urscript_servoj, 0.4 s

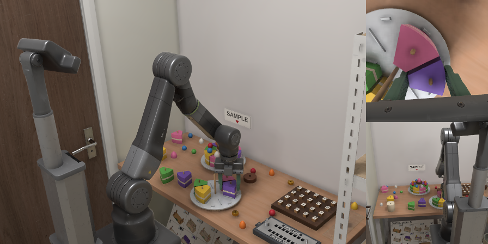R joints -1 38 101 0 40 -37, 488 -54 51, 0 0 -100, 62 -79 0, 57. Torso joints 493. Base. Camera -555 -1050 999, 58 70 -41, 75 -66 -7
servoj([-0.0259, 0.6718, 1.7627, 0.0007, 0.7024, -0.6413])
rq_move(124)
set_torso([0.493])
set_base([0.000, 0.000, 0.0000])

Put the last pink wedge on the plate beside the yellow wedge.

servoj([-0.0268, 0.6339, 1.7560, 0.0008, 0.7465, -0.6406])
rq_move(108)
